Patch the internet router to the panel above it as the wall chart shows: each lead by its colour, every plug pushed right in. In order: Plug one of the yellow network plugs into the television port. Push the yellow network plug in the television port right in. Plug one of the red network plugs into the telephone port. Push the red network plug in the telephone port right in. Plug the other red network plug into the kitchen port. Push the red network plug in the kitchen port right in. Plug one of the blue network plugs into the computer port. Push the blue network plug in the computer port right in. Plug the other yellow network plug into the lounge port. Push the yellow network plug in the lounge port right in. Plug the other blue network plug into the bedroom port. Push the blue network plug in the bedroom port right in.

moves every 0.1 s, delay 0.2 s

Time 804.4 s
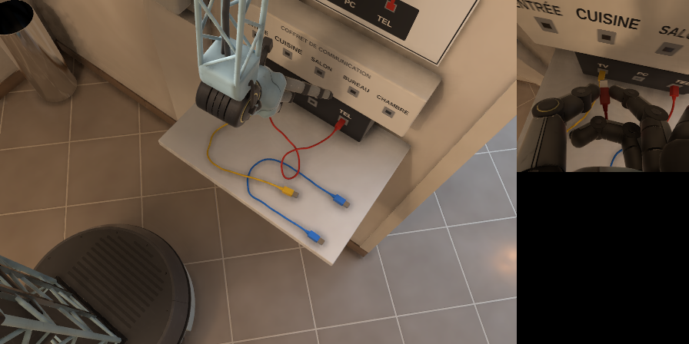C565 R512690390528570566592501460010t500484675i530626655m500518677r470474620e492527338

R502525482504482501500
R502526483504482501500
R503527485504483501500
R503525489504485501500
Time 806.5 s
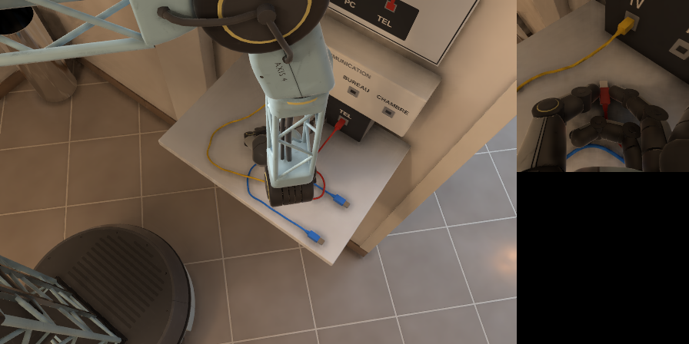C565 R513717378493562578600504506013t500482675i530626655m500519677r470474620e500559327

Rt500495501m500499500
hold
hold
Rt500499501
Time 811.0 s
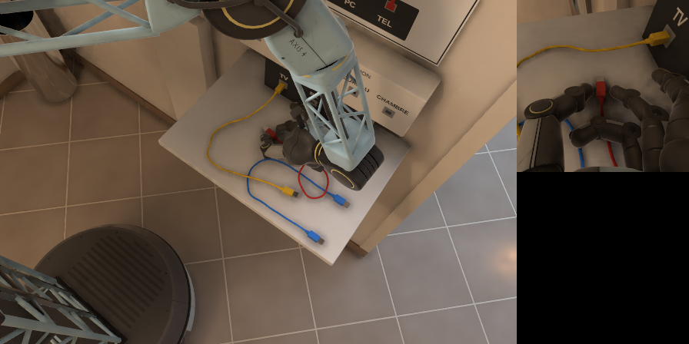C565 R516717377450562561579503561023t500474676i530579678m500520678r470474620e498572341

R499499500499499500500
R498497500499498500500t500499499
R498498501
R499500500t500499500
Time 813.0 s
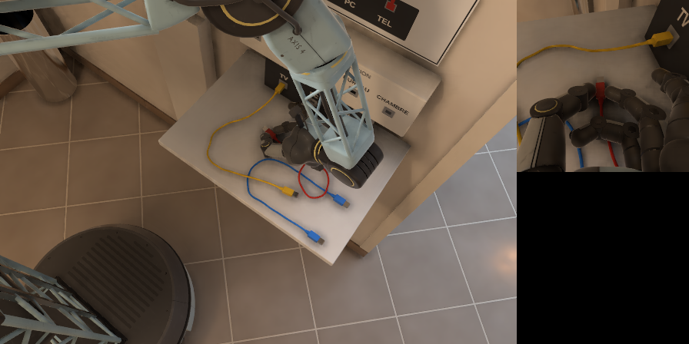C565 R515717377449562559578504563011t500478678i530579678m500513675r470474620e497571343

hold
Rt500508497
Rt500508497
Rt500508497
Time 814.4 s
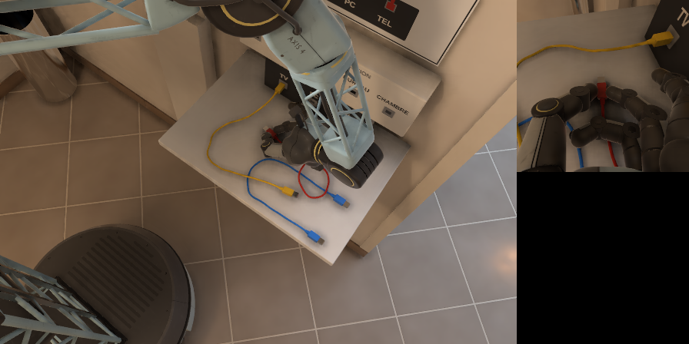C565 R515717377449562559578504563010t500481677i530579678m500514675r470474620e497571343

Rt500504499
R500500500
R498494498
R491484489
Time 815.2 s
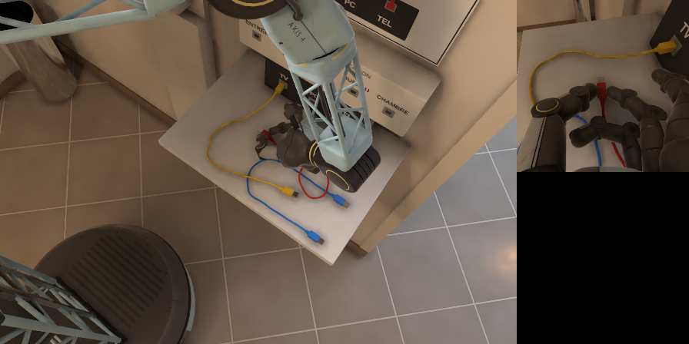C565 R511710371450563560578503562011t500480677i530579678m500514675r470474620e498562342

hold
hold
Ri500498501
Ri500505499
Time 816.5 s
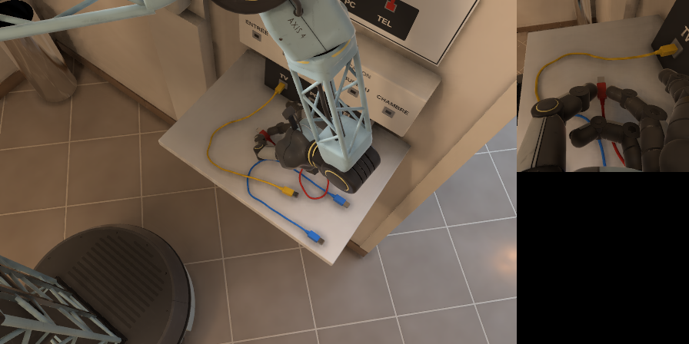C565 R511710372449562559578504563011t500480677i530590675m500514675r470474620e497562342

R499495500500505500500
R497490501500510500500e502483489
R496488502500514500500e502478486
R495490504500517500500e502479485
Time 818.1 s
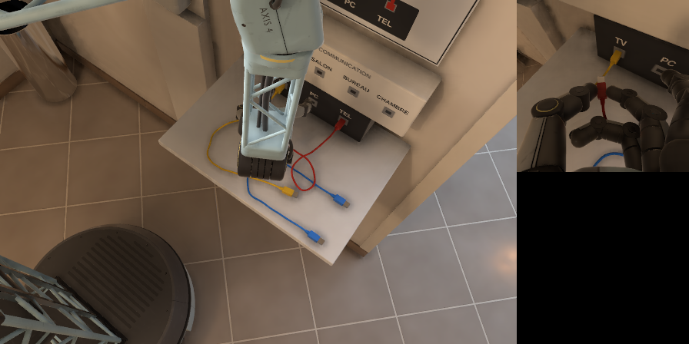C565 R510701385513564576598506479011t500480677i530592675m500514675r470474620e498542328

R501497515500518500500
R501497517500519500500
R501498517500519500500
R502499517500518500500
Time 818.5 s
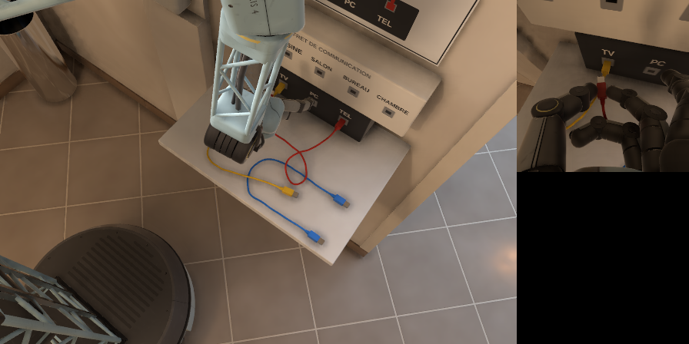C565 R512700392532564570588507453011t500480677i530592675m500514675r470474620e497541333

R504501516500516500500
R504502515500513500500
R505504511500508500500
R505505509
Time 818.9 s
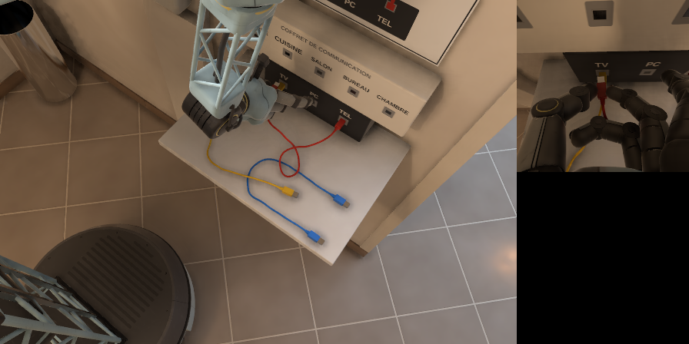C565 R514700398547564561575508434011t500480677i530592675m500514675r470475620e495542342

hold
R501501502
hold
R500500500
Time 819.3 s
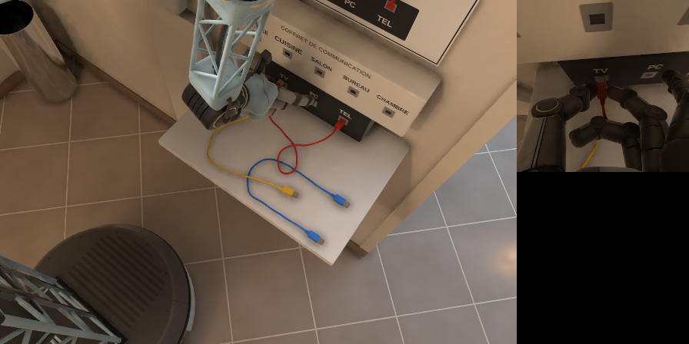C565 R515701400549564560573508432011t500480677i530592675m500514675r470474620e494543344

Ri500508497
R501502501500501500500
R501503503i500508496
R502505504501501500500i500508496
R503506503502501499500i500508496
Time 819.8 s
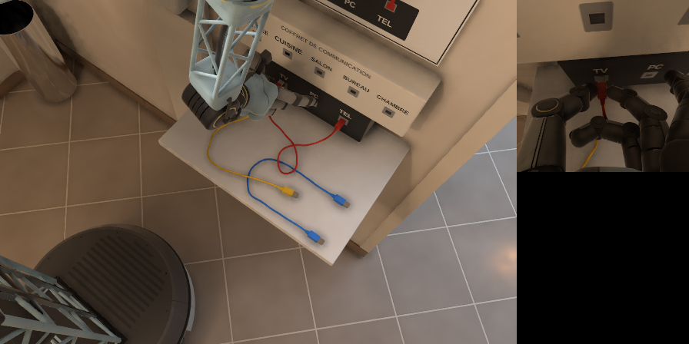C565 R515702401549564559573508432011t500480677i530598672m500514675r470475620e494544345

R502506502502500498500i500508496
R501505502502500498500
R501505502
hold
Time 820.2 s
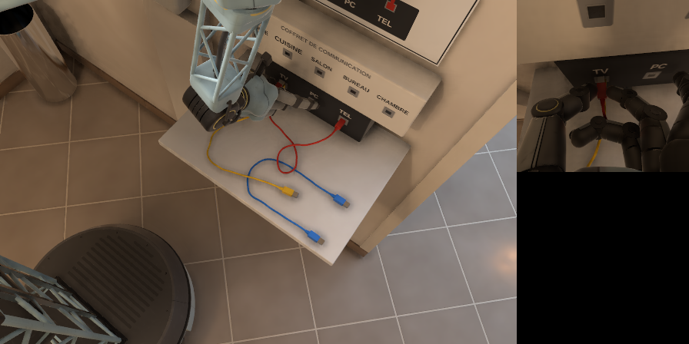C565 R516704402550562561572508432010t500480677i530607668m500514675r470475620e495548344

hold
R501501500
Rt500508499i500504497
Rt500507499
Rt500507500i500504498
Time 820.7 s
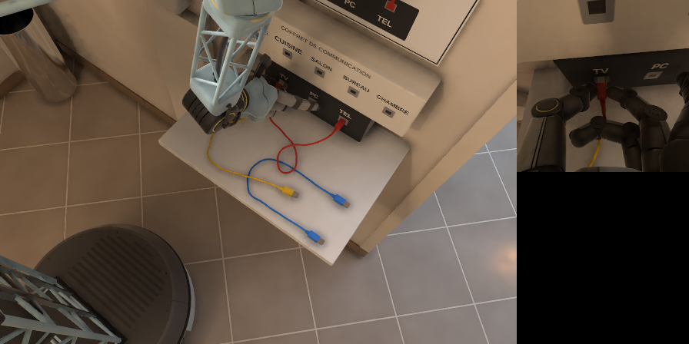C565 R516704402551561561572508431010t500480677i530609667m500514675r470475620e495549344

Rt500508499
Rt500509499
Rt500511497i500502499
hold
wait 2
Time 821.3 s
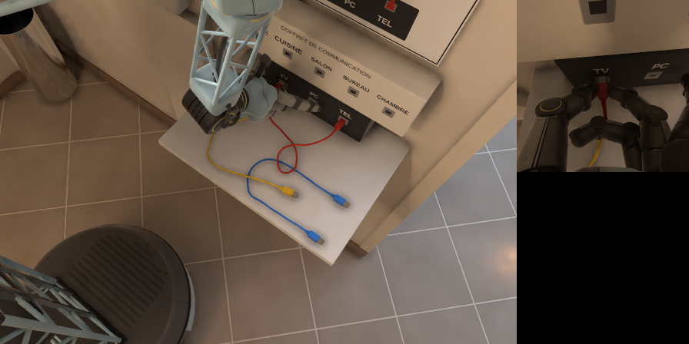C565 R516704402551561561572508432010t500483678i530615664m500516676r470474620e495549344

hold
R500493497
R498482494498500501500
R495471493497500501500
R494464493496499502500e488455502
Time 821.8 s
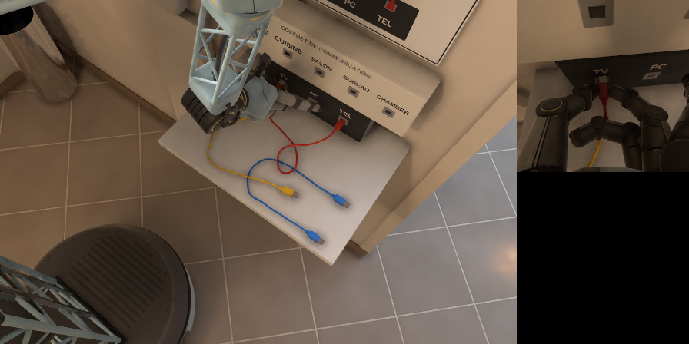C565 R516701401550562560572508431010t500484678i530615664m500517676r470475620e495545343

R495462494494499502500e484450504
R498462496494499502500e482450502
R500468501495499502500
R502475504496500502500
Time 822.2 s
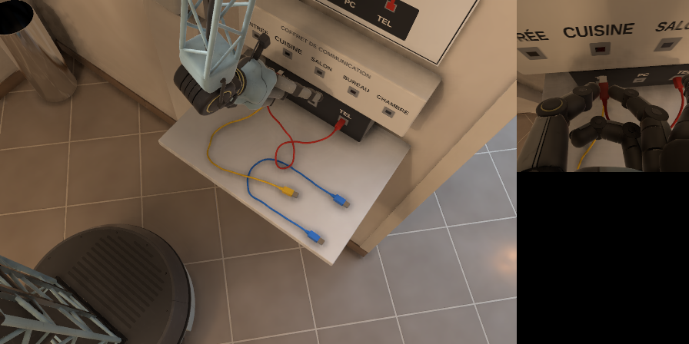C565 R513685398548567556573505432010t500484678i530615664m500518676r470474620e489525344

R503485506
R504494506
R504498503
hold
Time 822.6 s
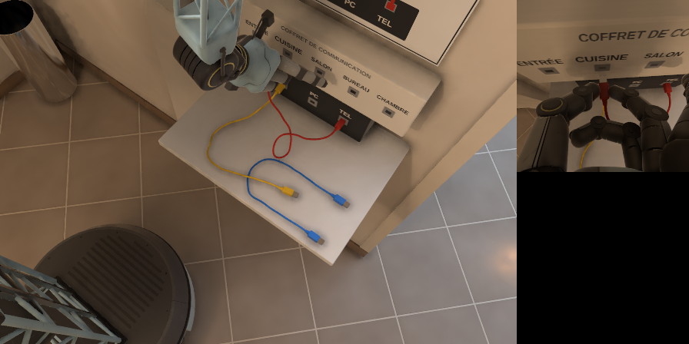C565 R514678400547570554573504432010t500484678i530615664m500518676r470474620e485516345

hold
R499500500
hold
hold
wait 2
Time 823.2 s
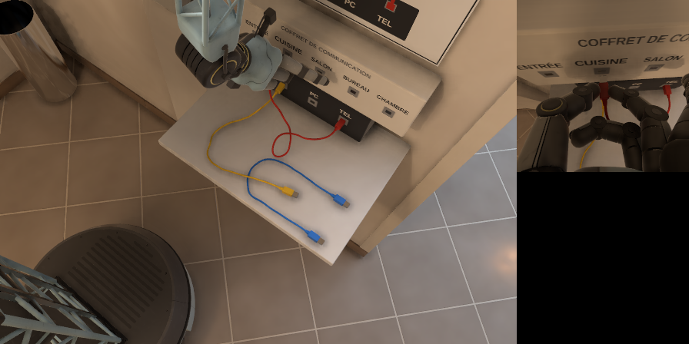C565 R515678400547570554573504432010t500484678i530615664m500518677r470475620e485516345

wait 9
R501499502499500499500
R501498505498501498500
R501498505
R501500504499501499500
R502501502
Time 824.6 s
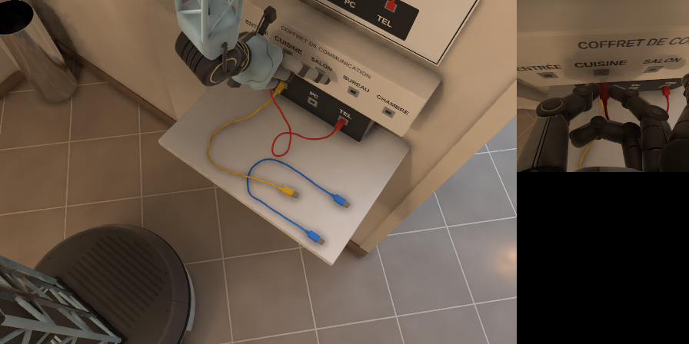C565 R515678402548570553573502431010t500484678i530615664m500518677r470474620e483515348

R502502502
R502501503
R502500504
R503499505
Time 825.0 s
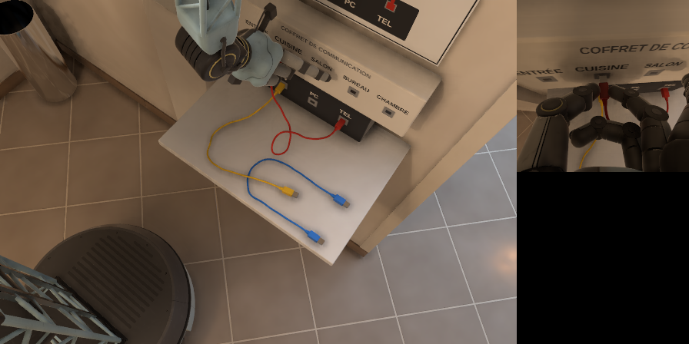C565 R516678402549570552572501431010t500484678i530615664m500518676r470475620e483515349

R504499505
hold
hold
hold
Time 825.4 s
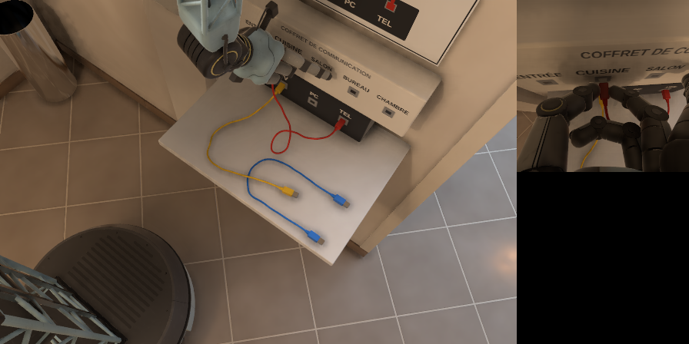C565 R517678404549570552572501431010t500484678i530615664m500518677r470475620e483515350

hold
Rt500496498i500503498m500503499
hold
Rt500496498m500503499
Rt500495499i500502499m500505500
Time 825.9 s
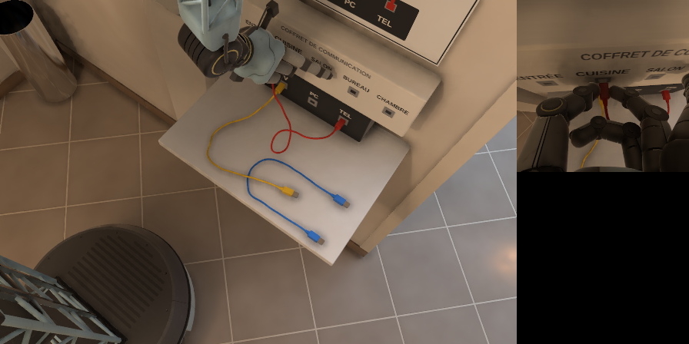C565 R517678404549570552572501431013t500483677i530616663m500519676r470474620e483515350

Rt500492501m500504501
Rt500491501i500502499
Rt500494501i500502498m500501501
Rt500494502i500503498
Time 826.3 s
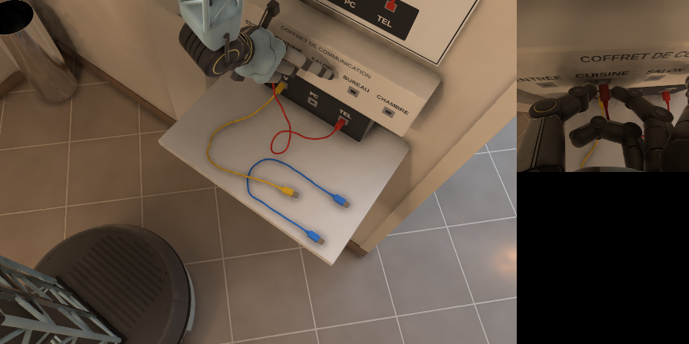C565 R517678404549570552572501431023t500477676i530619661m500524676r470474620e483515350

R500500501t500496502
Rt500499502i500501499
Rt500501502i500502498
Rt500503501
Rt500504501i500503498
Rt500504499
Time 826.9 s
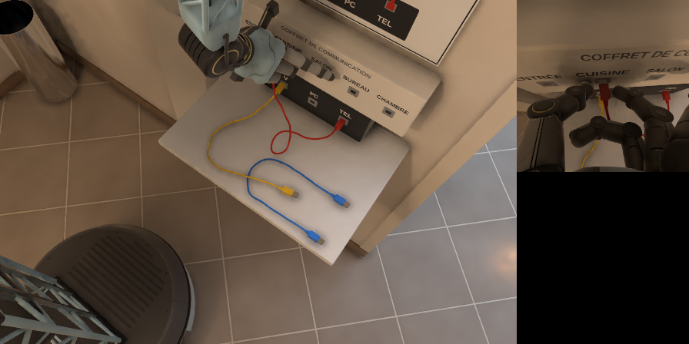C565 R517678404549570552572501431025t500475678i530624657m500524677r470474620e483515350

R501501500501500500500t500504498i500502498
R498500494503498499500t500502497
R495500488505495497500t500499497
R494500488505495497500t500498499i500501499m500500501
R496500492505496498500i500501500
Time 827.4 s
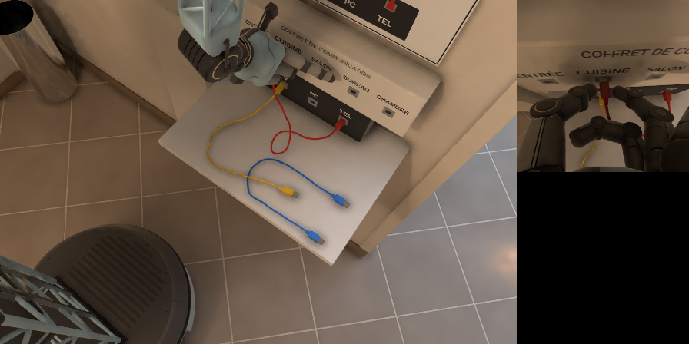C565 R516678402548567556575502434022t500479676i530625656m500524677r470475620e485517345

R497502496504496499500i500500501
R497503496503497499500i500500501
R499502497502498499500
hold
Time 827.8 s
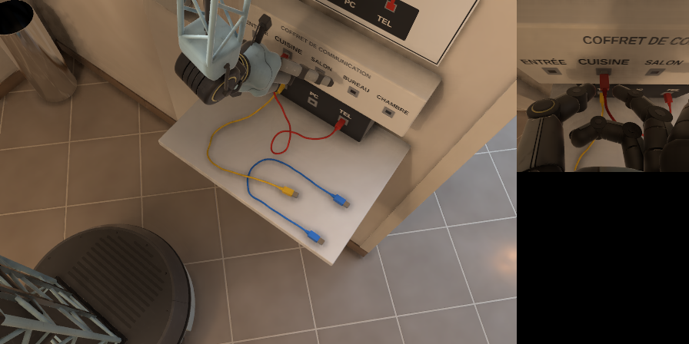C565 R514678399547563562578503438024t500477676i530627655m500524678r470474620e489521340

Ri500502498
hold
Rt500509500m500492501
Rt500514498i500502498m500484494
Rm500484494
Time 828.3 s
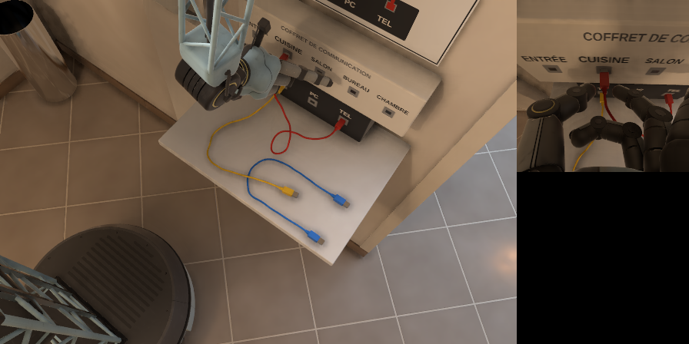C565 R514678399547562563579503439024t500477676i530625656m500524678r470474620e489521339

Rm500484493
Rt500507498m500486493
Rt500510498m500485493
Rt500513496
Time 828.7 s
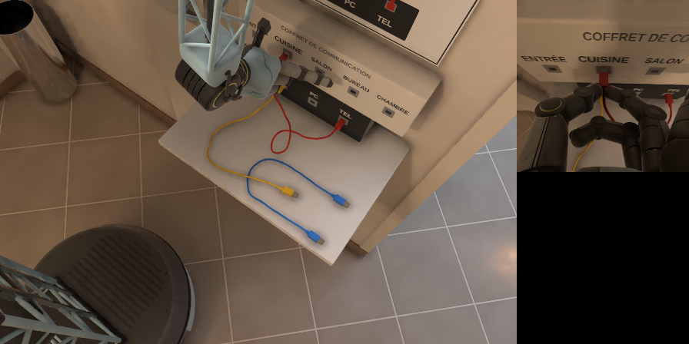C565 R514679399547562563579503439001t500487675i530626656m500512674r470474620e489521339

Rt500518491
R500500500t500513494
Rt500511495m500484492
hold
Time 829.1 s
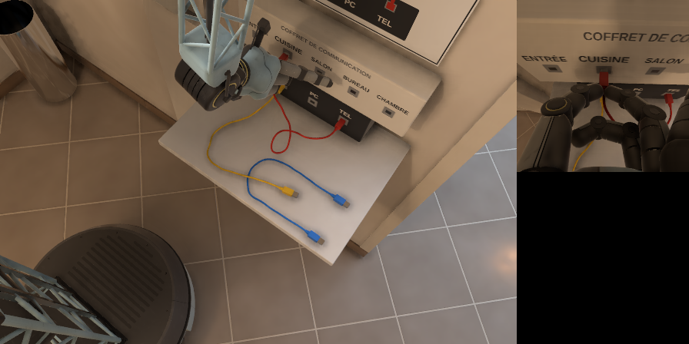C565 R514678399546562563579503439000t500490675i530625656m500513675r470475620e489521339

hold
R501500501
R502500503
R504500505
R506500507
R507500508
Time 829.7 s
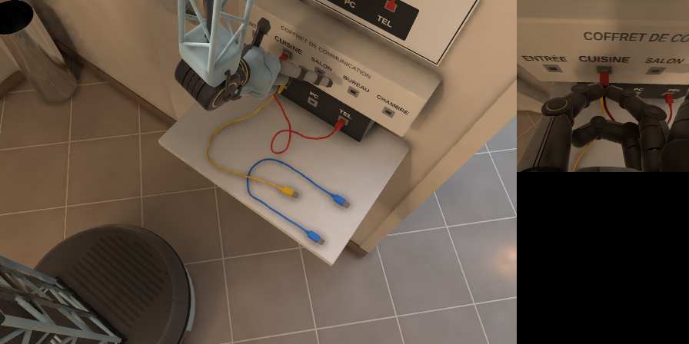C565 R514678399546562563579503439000t500489675i530625656m500513675r470474620e489521339

R508500509
hold
hold
R502501502
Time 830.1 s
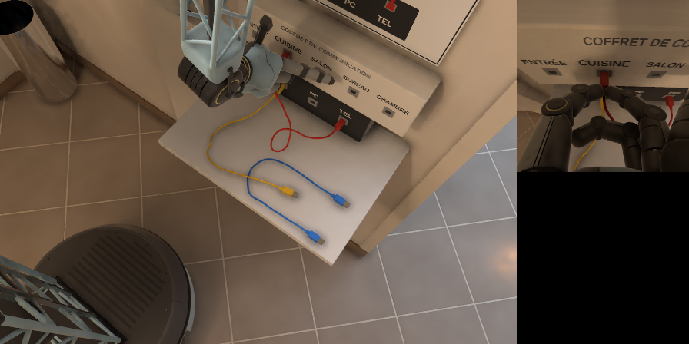C565 R515678401546562563579503439000t500489675i530625656m500513674r470474620e489521339

R500501499
hold
R501501500
hold
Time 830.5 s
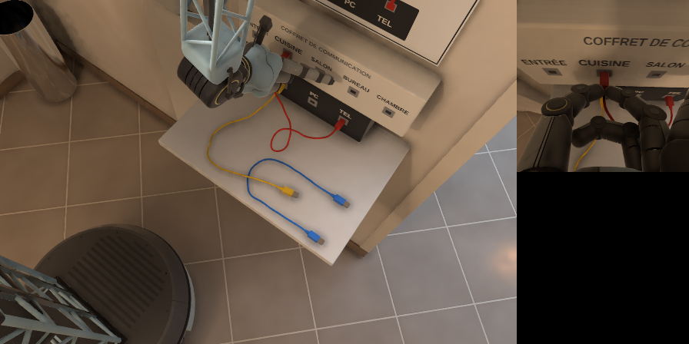C565 R515678401546562563579503439000t500489675i530625656m500513674r470475620e489521339

hold
Rt500488500m500507498
hold
hold
Rm500511501
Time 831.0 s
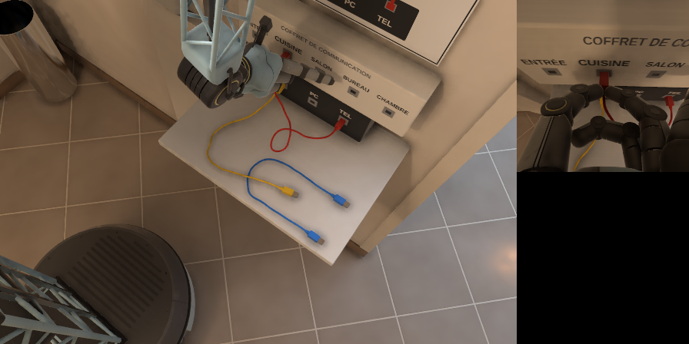C565 R515678400547562563579503439008t500484675i530625656m500515672r470475620e489522339

Rt500497500m500506503
Rm500501503
hold
Rt500500499m500498503
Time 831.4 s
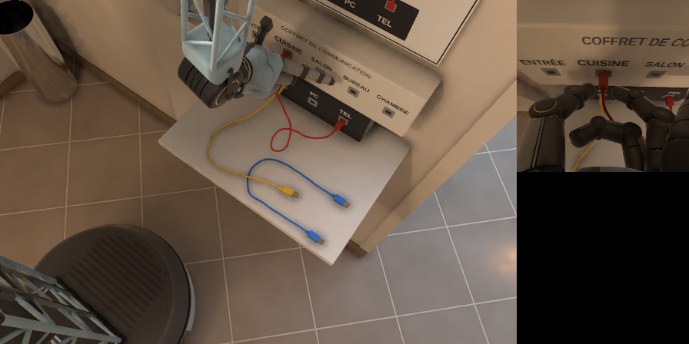C565 R515679400547562563579503439024t500476676i530625656m500524675r470474620e489522339

Rm500500502
Rm500501502
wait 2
R498493495500505500500
R498486489500510500500e492485507
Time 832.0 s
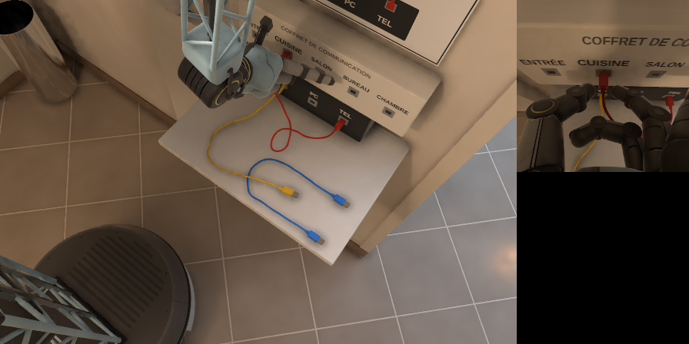C565 R515679401547562563579503439023t500477675i530625656m500523678r470474620e489522339

R501483485500514500500e490482509
R505485482500517500500
R509488477499519500500
R510491473499519500500
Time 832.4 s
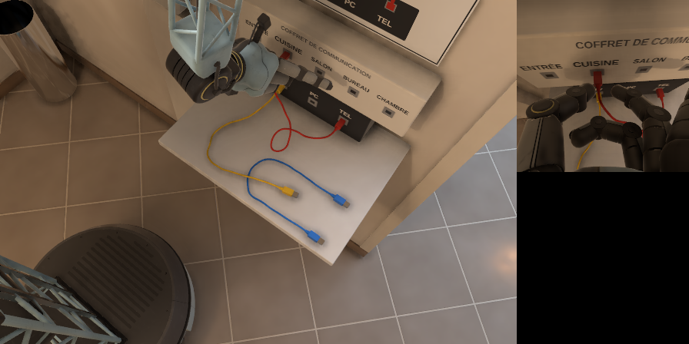C565 R515673395556562555568504427023t500477675i530625656m500523678r470474620e486515342

R509494469500519500500
R511497465500520499500
R511500460500520499500
R511503458500519500500
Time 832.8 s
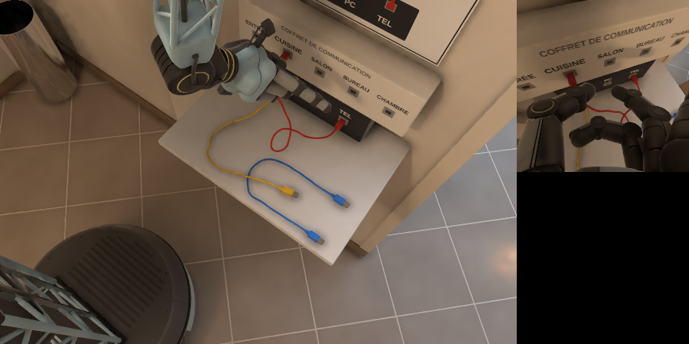C565 R519669382568562538545504411023t500477675i530625656m500523678r470474620e484512342

R511506456500519500500
R511510455500520500500
R511514455500520500500
R511517457499519500500
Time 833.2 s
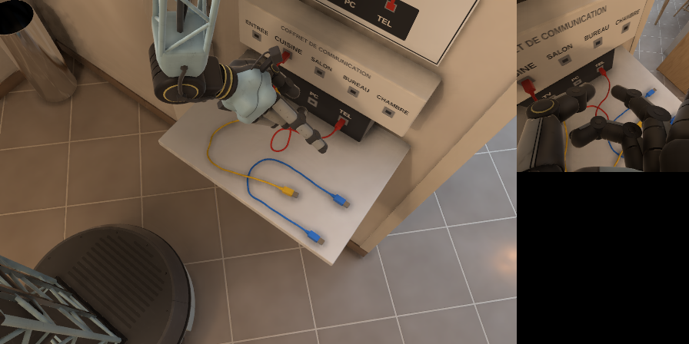C565 R524671363576562518519505402023t500477675i530625656m500523678r470475620e487515337

R511520461499519499500
R511523467499520500500
R513527474500520500500
R513530480499519500500
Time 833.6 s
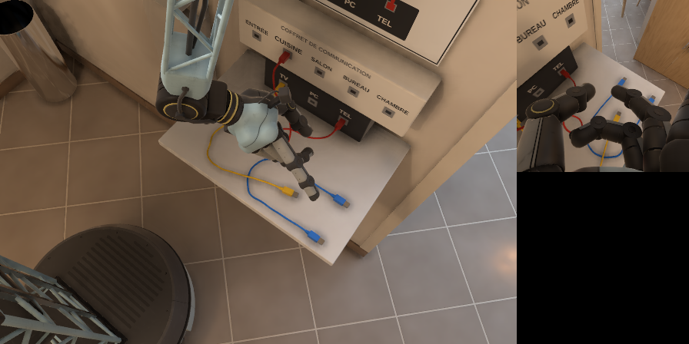C565 R528679345578562496491505401023t500477675i530625656m500523678r470475620e491524334

R514533488499519500500
R515534498499519500500
R515536507499519500500
R515536514499519501500
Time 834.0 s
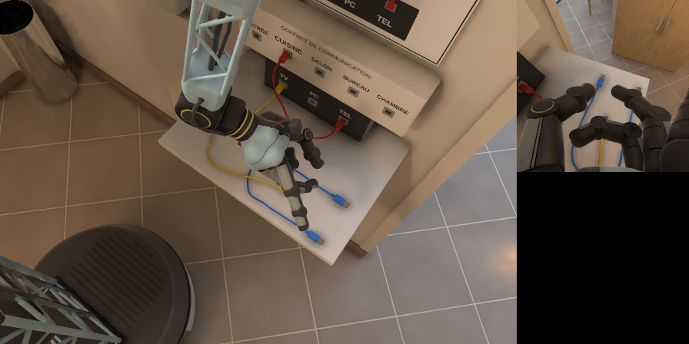C565 R534692337574562474463505407023t500477675i530625656m500523678r470475620e495538337

R512531515499516501500
R508523512500512501500
R503513507500506500500
hold
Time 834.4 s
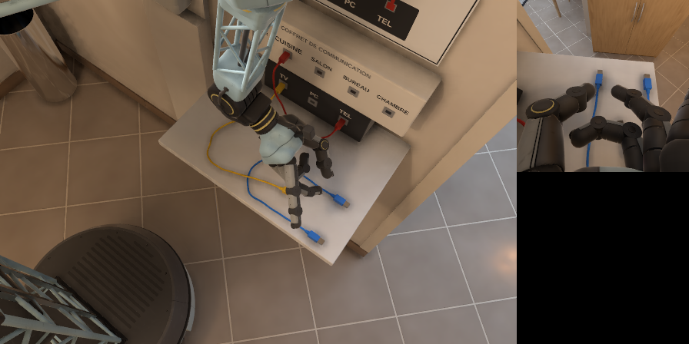C565 R539706341564562455441503419023t500477675i530625656m500523678r470475620e496552344

hold
hold
R515504491
R528509484
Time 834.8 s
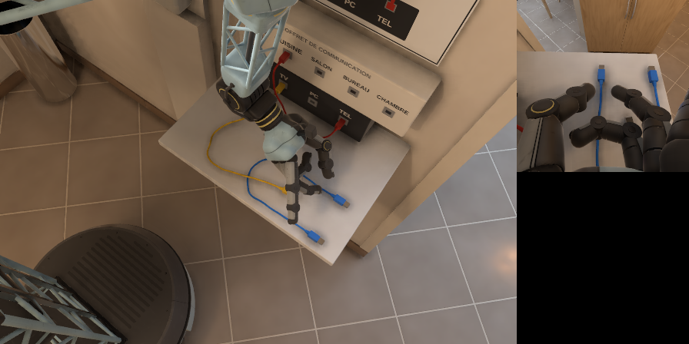C565 R540708342563562453438503421023t500477675i530625656m500523678r470474620e496554345

R526515485
R514518492
R504516498
R501511500
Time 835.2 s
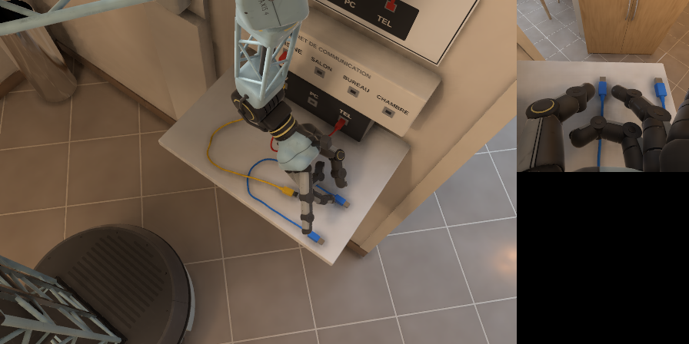C565 R549713336563562453438503422023t500477675i530625656m500523678r470475620e497559341

R500506499
hold
hold
R500502500
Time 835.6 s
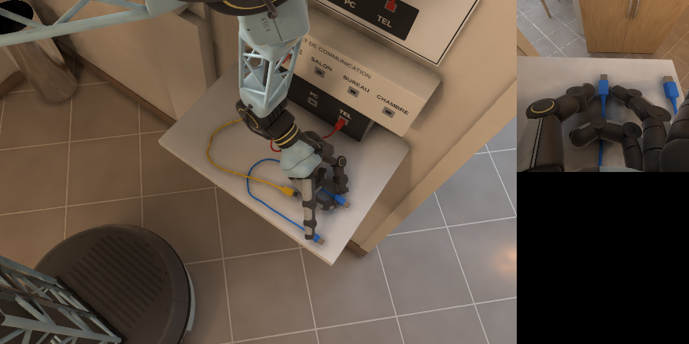C565 R549717336563562453438503421022t500477675i530625656m500522678r470474620e498562341

R500503500
hold
hold
R500501500
R500499500
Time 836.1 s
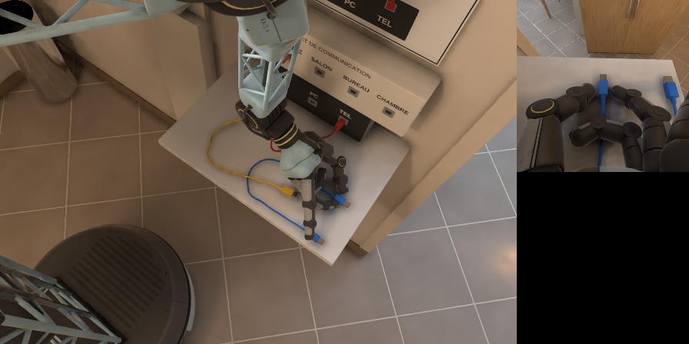C565 R549717336563562453438503421022t500477675i530625656m500522678r470474620e498562341

hold
Rm500499500
Rm500499500
hold
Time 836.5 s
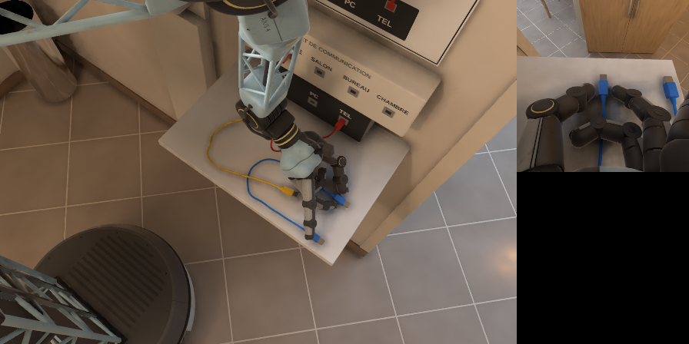C565 R549717336563562453438503421022t500477675i530625656m500522678r470474620e498562341

Rt500501501m500498501
Rt500503501m500495498
Rm500495498
Rt500503501m500495498
Rt500503500m500495498
Rt500503500m500495498
